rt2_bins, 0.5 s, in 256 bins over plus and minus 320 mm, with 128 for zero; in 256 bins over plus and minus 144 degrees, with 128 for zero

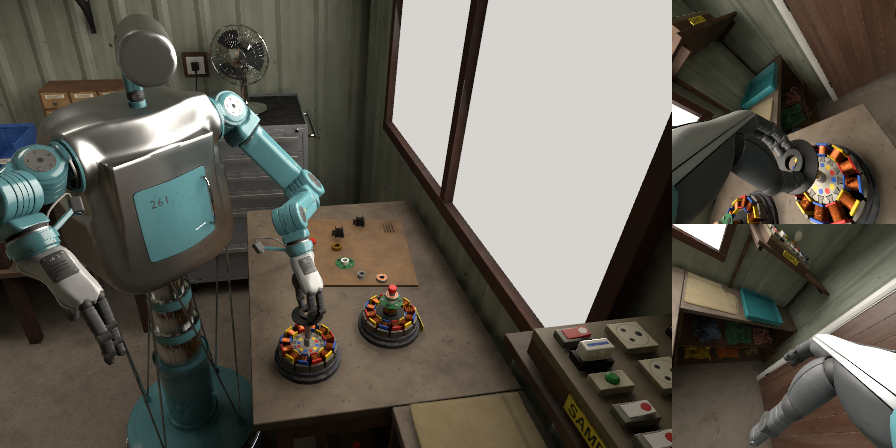R 451 -375 437, 0 0 -100, 100 0 0, 96, tips 15 -12 123, 21 106 124, 4 106 125. L 469 82 168, 0 0 -100, -95 31 0, 34, tips 16 -22 124, 24 -71 125, 7 -70 125. Base. Camera 1038 -567 960, -51 67 -54, 79 62 2

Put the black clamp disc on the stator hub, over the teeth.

0 128 128 128 128 128 128 0 128 128 128 128 128 128 128 128 128 128 128 109 128 129 128 205 128 128 128 128 128 128 128 128 128 128 128 128
